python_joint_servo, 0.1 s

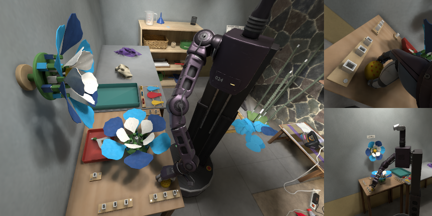R joints 52 -3 -120 50 -142 71 -43, 468 -14 17, 0 1 -100, 67 -74 0, 52, tips 13 7 105, 20 72 105, 5 71 106, -8 34 55, -18 33 50. Torso joints 844. Base. Camera 742 70 809, -61 -37 -70, -60 80 10
arm.servo_j([0.915, -0.057, -2.095, 0.873, -2.483, 1.238, -0.751])
arm.gripper.move(0.052)
arm.move_thumb(0.013, 0.007, 0.105)
arm.move_index(0.020, 0.072, 0.105)
arm.move_middle(0.005, 0.071, 0.106)
arm.move_ring(-0.008, 0.034, 0.055)
arm.move_little(-0.018, 0.033, 0.050)
torso.move(0.844)
base.move(0.000, 0.000, 0.000)

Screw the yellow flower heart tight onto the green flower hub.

arm.servo_j([0.917, -0.054, -2.095, 0.879, -2.483, 1.240, -0.749])
arm.gripper.move(0.032)
arm.move_thumb(0.016, 0.046, 0.094)
arm.move_index(0.019, 0.052, 0.102)
arm.move_middle(0.005, 0.053, 0.101)
arm.move_ring(-0.008, 0.034, 0.052)
arm.move_little(-0.017, 0.033, 0.048)
